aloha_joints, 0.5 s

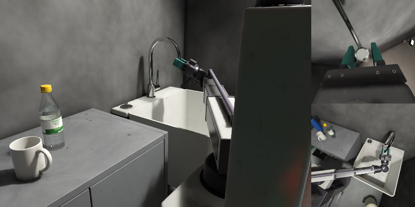R joints 58 158 158 118 -80 -95, 577 -552 1094, 83 31 46, -35 94 0, 41. Torso joints 539. Base. Camera -130 559 1309, 58 -75 -33, -79 -61 -1
[1.019, 0.158, 0.158, 2.061, -1.403, -1.660, 0.43, 0.539, 0.000, 0.000, 0.000]

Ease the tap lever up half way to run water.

[1.048, 0.157, 0.157, 2.051, -1.435, -1.644, 0.49, 0.539, 0.000, 0.000, 0.000]
